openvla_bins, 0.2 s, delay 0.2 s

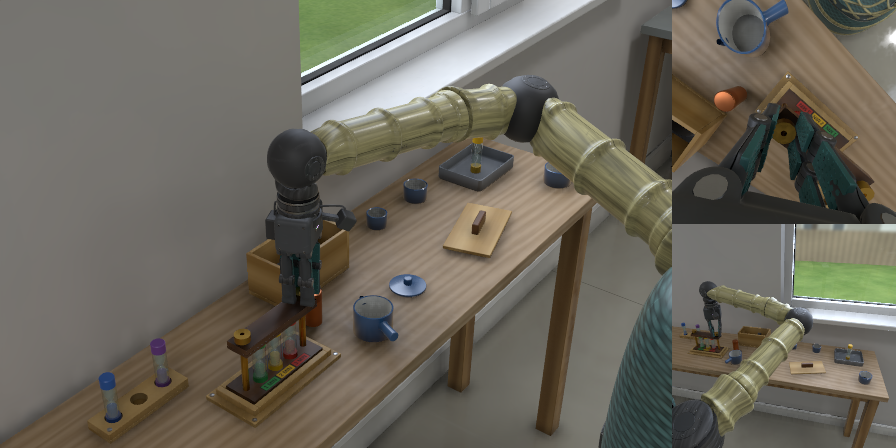R -55 101 1485, 1 85 53, -25 51 -82, 23. Camera 1001, -1 -85 -52

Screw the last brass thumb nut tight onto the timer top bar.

128 128 127 128 147 140 43
